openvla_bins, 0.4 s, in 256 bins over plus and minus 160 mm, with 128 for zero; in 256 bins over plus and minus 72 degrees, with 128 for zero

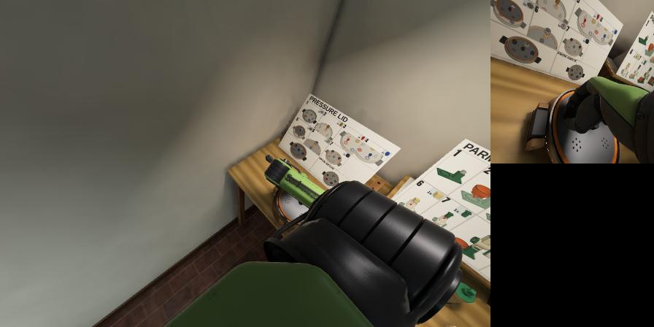R 201 105 788, 0 57 82, 97 -20 14, 18, tips 15 31 124, 25 64 125, 7 63 125, -10 43 56. Base. Head -37 54. Camera 785, 0 -58 -81

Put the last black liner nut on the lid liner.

129 126 127 126 118 114 58 125 113 132 130 137 130 128 136 130 128 128 128 128 128 128 128 128
